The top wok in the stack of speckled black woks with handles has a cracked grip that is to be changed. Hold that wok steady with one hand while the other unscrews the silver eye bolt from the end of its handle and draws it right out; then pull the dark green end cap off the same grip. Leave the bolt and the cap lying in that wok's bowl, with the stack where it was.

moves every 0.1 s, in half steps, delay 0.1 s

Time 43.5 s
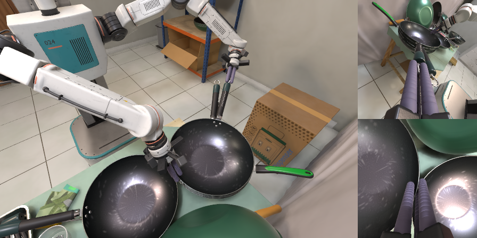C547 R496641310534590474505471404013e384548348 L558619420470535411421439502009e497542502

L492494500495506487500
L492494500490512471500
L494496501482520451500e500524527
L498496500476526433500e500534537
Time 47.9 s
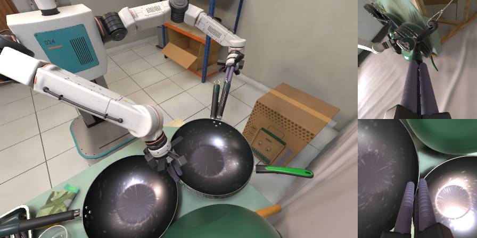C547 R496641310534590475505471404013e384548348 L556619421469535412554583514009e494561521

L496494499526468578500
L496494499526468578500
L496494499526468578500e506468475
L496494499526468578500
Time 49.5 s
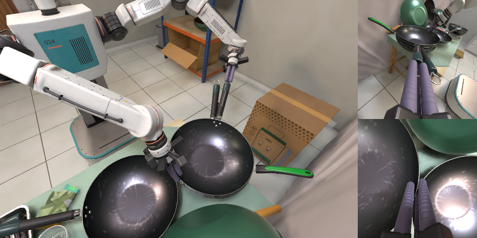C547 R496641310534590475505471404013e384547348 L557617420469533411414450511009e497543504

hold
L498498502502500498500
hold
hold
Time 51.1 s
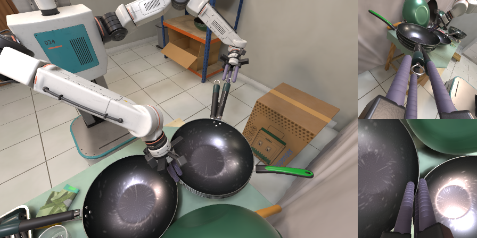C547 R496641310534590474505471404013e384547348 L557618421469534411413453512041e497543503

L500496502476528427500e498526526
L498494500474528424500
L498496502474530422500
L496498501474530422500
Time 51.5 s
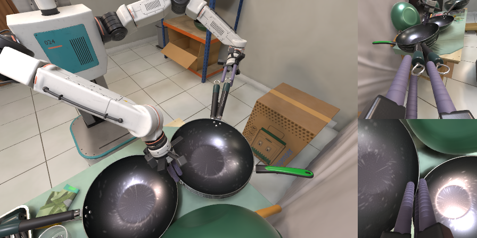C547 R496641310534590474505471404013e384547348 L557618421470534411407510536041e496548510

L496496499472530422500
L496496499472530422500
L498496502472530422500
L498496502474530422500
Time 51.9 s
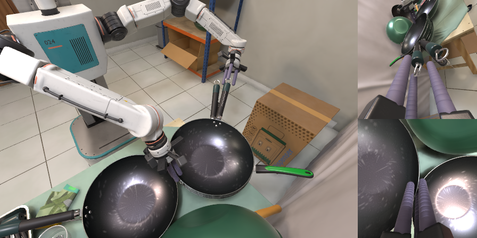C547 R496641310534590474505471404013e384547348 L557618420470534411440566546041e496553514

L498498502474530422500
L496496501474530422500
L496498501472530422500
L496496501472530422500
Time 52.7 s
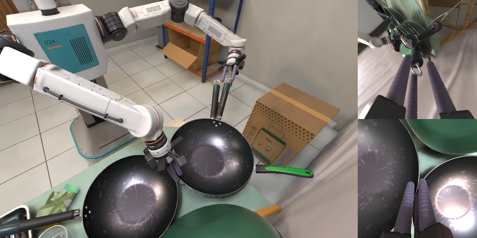C547 R496641310534590474505471404013e384548348 L557618421469535411558581512041e494561520

L498496502474528424500
L496496501474530424500
L496498501474530424500
L496498499476528425500
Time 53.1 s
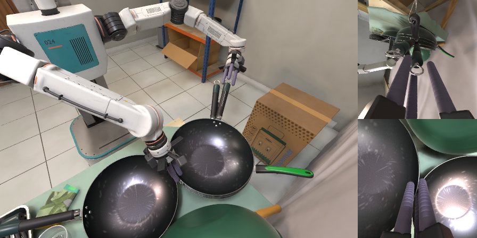C547 R496641310534590474505471404013e384548348 L557618421469534411592536482041e494564522

L496494499476528427500
L498490500474530426500
L498492500477524437460
L496494499489512465500
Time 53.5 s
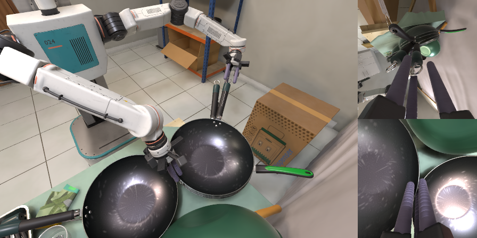C547 R496641310534590474505471404013e384548348 L557618420469534411589478461041e494566522

L496496501496504489500
hold
hold
hold
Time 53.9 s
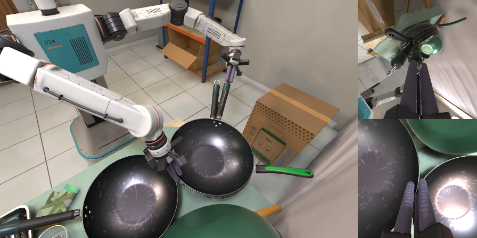C547 R496641310534590474505471404013e384548348 L557617420470534411585468459009e494566523

L498498502506496512500
L500498500515484540500
L500500500524476565500
L500500500526472574500
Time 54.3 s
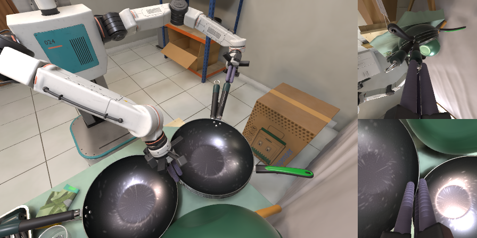C547 R496641310534590475505471404013e384548348 L557617420470533411593490465009e494566523

L498498502528472574500
L498498502528472574500
L498500502526472574500
L498500502526472576500
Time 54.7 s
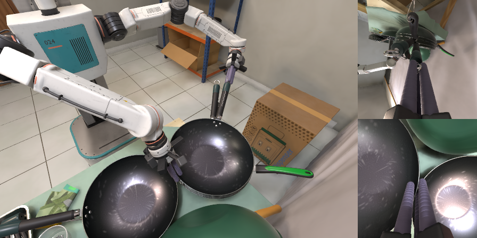C547 R496641310534590475505471404013e384548348 L558618420470534411587548489009e494564522

L498498502528472576500
L498498502528472578500
L498498502526472578500
L496498501526472578500
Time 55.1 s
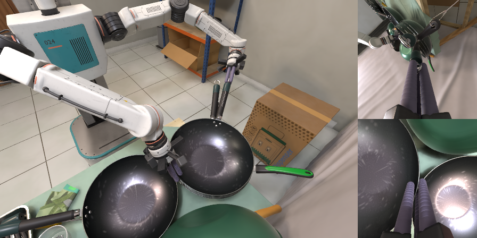C547 R496641310534590475505471404013e384548348 L558619420470535411546587518009e495561520

L496498501526470578500
L495496503526470578500
L495496503526472578500e506476475
L497496503524472577500
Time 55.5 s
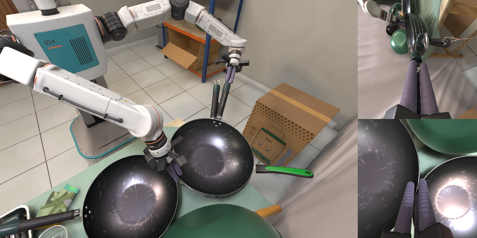C547 R496641310534590475505471404013e384548348 L557619421470535411485590541009e495558518

L497496505526470578500
L497494505526470578500e504474474
L497494505524470577500
L499494506524470577500
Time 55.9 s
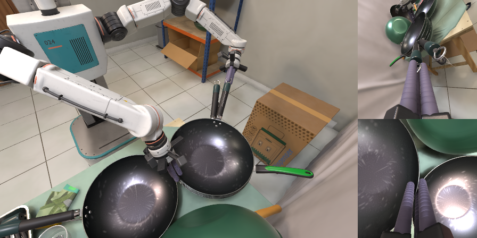C547 R496641310534590475505471404013e384548348 L557619421469535412431555546009e496552513

L498494508526470578500
R496502501 L497492505526468578500
L496492501524468575500
L496492501524470573500
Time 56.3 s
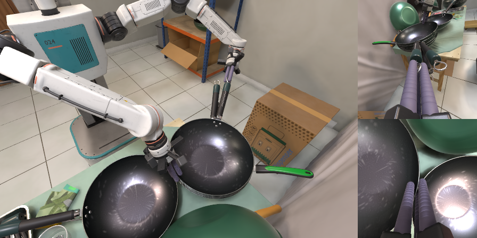C547 R496641310534590474505471404013e384547348 L557619422469535412405497532009e496548510

R498502502 L497494503523470573500
L498496502517478553500
hold
hold
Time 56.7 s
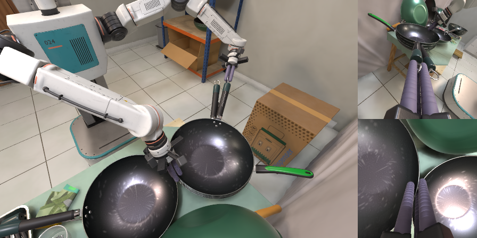C547 R496641310534590475505471404013e384548348 L557618423469535412413452512009e496545507

L506488520497502493500
L513480542495504487500
L518476557493504484500
L519474562493504484500
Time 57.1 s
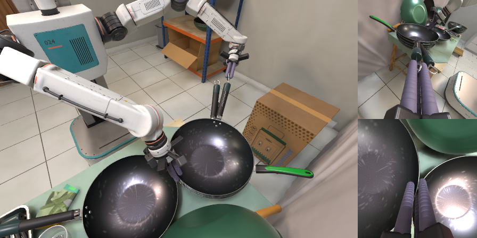C547 R496641310534590475505471404013e384548348 L559616429469535412411458515009e496545509

R496502501 L522470566494506482500
L521470568494506482500
L521470568493504484500
L520472566491504484500
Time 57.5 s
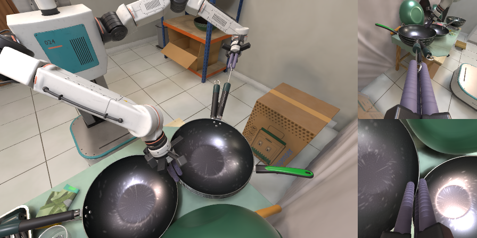C547 R496641310534590475505471404013e384547348 L564610443469535412407470521009e494548515

L518474557491506484500
L514478548493506484500
L506486528
hold
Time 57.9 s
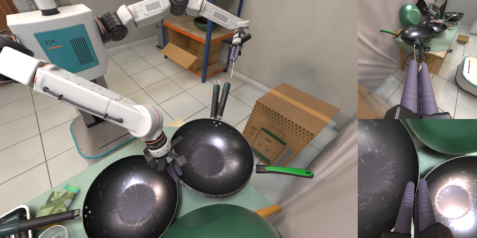C547 R496641310535590474505471404013e384547348 L568606455470535411405482525009e494553519

hold
L494496501
hold
L493490494500500498500
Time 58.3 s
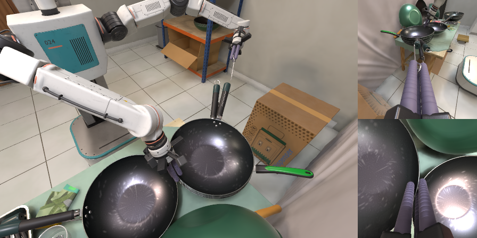C547 R496641310535590474505471404013e384547348 L568606455469535411405482526009e494553519

L489480485501498496500
L483470474503498495500e490450492
L477458464504498491500e486424478
L477452458505498489500e481422477
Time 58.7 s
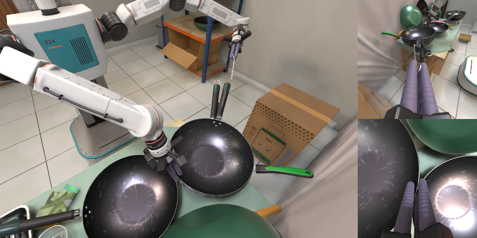C547 R496641310534590474505471404013e384547348 L566601451472537411404484524009e492547519

L471456446507496487500
L462466432507494485500
L455478418508494481500
L450492411508494481500
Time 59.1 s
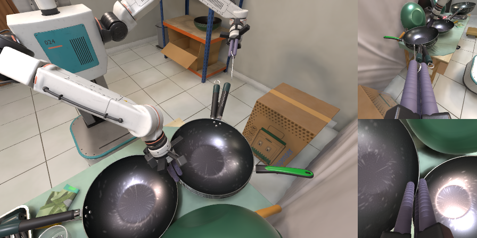C547 R496641310534590474505471404013e384548348 L560593438479543412402494520009e486528515

L449504409510494482500
L451506409510496482500
L449504409510496482500
L449506409510494482500
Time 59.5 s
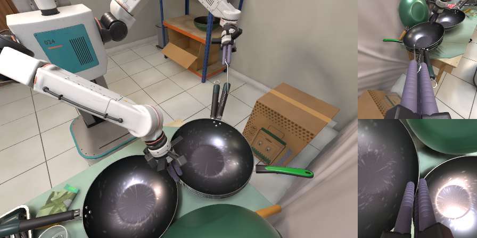C547 R496641310535590474505471404013e384548348 L549594417489552415402506516009e478513507

L451512409510494482500
L452522411510496484500
L454532414510496484500e498484444
L453540416510496484500e505492444
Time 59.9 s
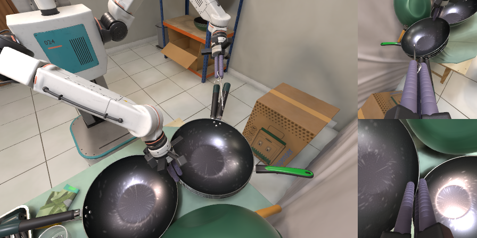C547 R496641310535590474505471404013e384547348 L539599397499560420403517514009e473504497

L453542416509496486500e510502447
L455544416509498486500e516510448
L455544416509498486500e520516447
L455542416507496485500e524520448
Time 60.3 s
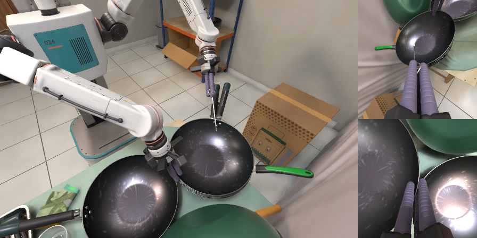C547 R496641310535590474505471404013e384547348 L529609379508566425405527514009e474503486

L460546423507496487500e533532454
L470550434507498489500
L482556451504498493500
L495562468501498496500
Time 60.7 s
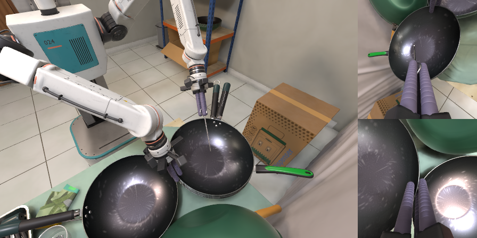C547 R496641310535590474505471404013e384547348 L521621363515569430407535515009e480509476

L505562479502500498500
L508558483504500499500
L504550484508498500500
L502544490512498503500
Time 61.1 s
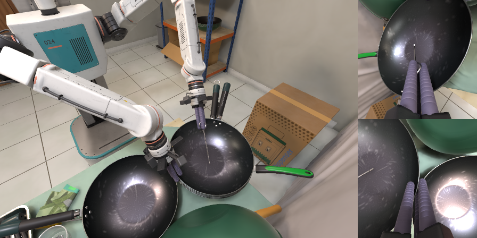C547 R496641310535590474505471404013e384547348 L522635358516572432408536516009e490522473

L501540494517498506500
L498546498523498507500
L496546499523498505500
L496538501521500505533
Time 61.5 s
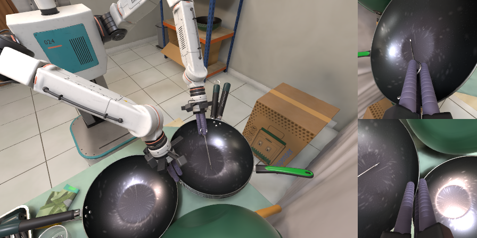C547 R496641310534590475505471404013e384548348 L523640356516576437407534517011e487521461

R498502502 L495524503
hold
R496502501
hold
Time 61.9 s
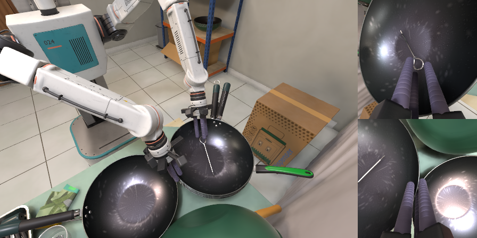C547 R496641310534590474505471404013e384547348 L522644356514580442407530520042e479517446

hold
L498498500
hold
hold
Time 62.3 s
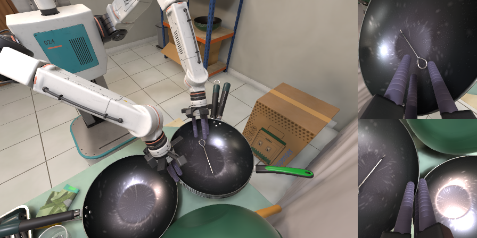C547 R496641310535590474505471404013e384547348 L523644356514581443407530520044e478517445

R498498502500500500500
hold
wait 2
R498498502500500500500
hold
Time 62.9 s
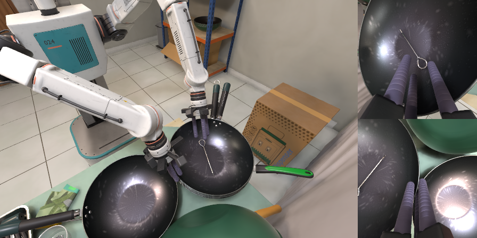C547 R496641310535590475505471404013e384547348 L523644356514581443407530520044e478517445

hold
hold
R498498502500500500533 L497486505
R498496502 L496470509498498502500
R493490505497498503500 L493442515494496507500
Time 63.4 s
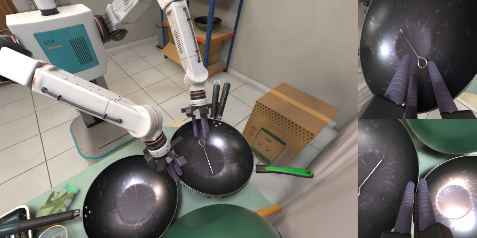C547 R496641310535590475505472404013e384547348 L522642356514581443407530519044e477516445

R488482508495496505500 L495422523493496511506
R481460510 L500416535491494512500
R476446515500500500500 L512422546488492516500
R480436524502498498500 L525434561485492521500
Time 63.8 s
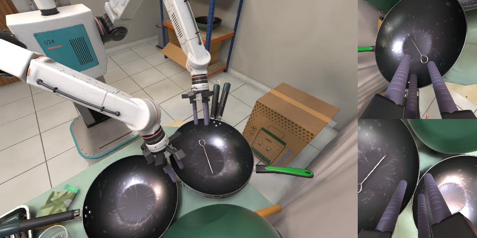C547 R493636312534590474507470405046e382543348 L523627362510578438404523513050e471506452

R488438534505496495540 L537442572484492525500
R507444553511490488540 L542448577484492527500
R525454571517482481540 L542446577484492527500
R542460587522476474530e476510472 L542448575483492529500e519510560
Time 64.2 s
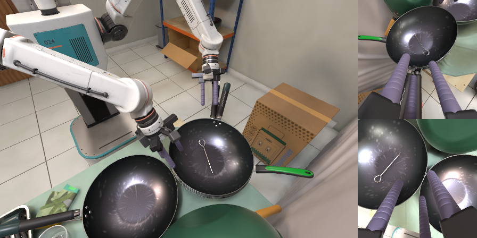C547 R493623322541589481511474404076e376532347 L531614378500571429400505505050e473503468

R550462595524474468500e481524467 L544450578485492529500
R552462598524474466500e484540464 L544462580485492531500
R551464600524474466500e489552465 L545474582484492533500
R552474596523474470500e502566472 L546486586484494533500
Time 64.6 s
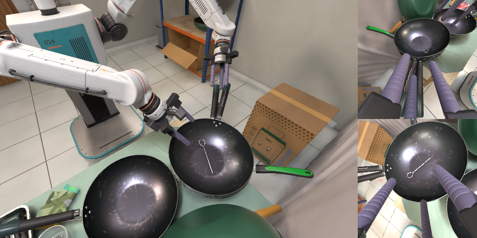C547 R504615342561579505525487404092e371535341 L541605396490560421402482499050e477506482

R552488590521478472500 L548494587486494536500
R551512583518482475500 L548498587485496538500
R550528579515484479500 L545500584485498538500
R552536577513486478500 L539510574488498534500
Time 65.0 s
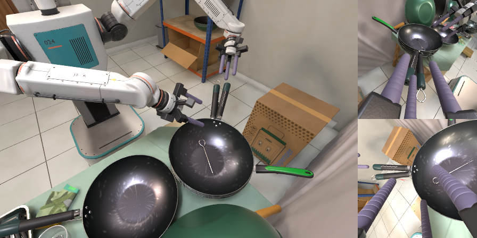C547 R516615362572564525538494408092e373549337 L552604415478547414410456499050e486518496

R551536573513488478500 L528522556491498529500
R546536570513488480500 L514540528493498521500
R541532563510490482500 L503554505495500513500
R530524548507492487500 L495546495498500508500
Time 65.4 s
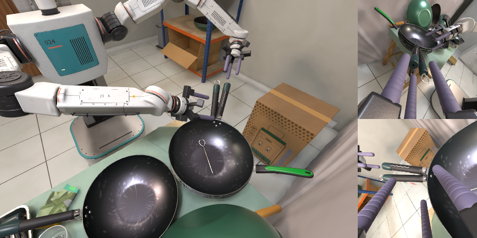C547 R527623377577551538546496411092e380570340 L558611425471537412421439501050e494535503

R520514531504494491500 L495528495499498504500
R507502516 L495508497
L496500499500500500500
hold
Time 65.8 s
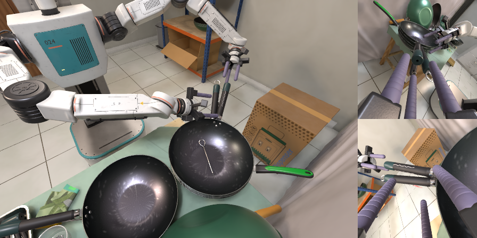C547 R531626383579545542549496413092e384581344 L558617424470535411423437501050e496541502

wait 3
L496496499
hold
L496496499
hold
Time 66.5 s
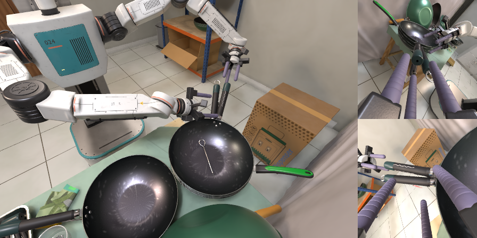C547 R531626383579545542549496413092e384581344 L558617423470535411423437501050e496541502

hold
R507502506498498502497 L494500490499502496500
R516506510496496501500 L490504479498504491500e506504481
R527512516494496501500 L485510468496506491500e508506473
R533516518493496503500 L483512459496504491500
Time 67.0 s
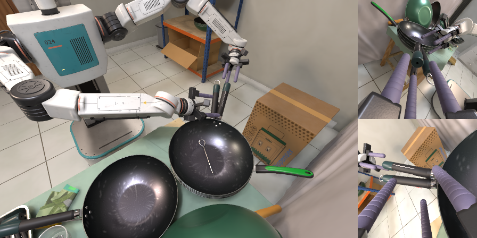C547 R534628384577547542550495414089e387582347 L557618420469535412420440504050e497541501

R534518520 L481514457499502496500
R529516519 L483512459
R522512513 L485510468
R512506509 L488504479
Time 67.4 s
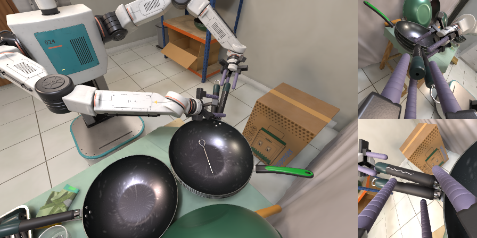C547 R542632388576549543552493415089e395585359 L553622411469535412419442506050e498541496

R505502505 L494500490
hold
hold
R494496501500500500460 L498496502500500498460
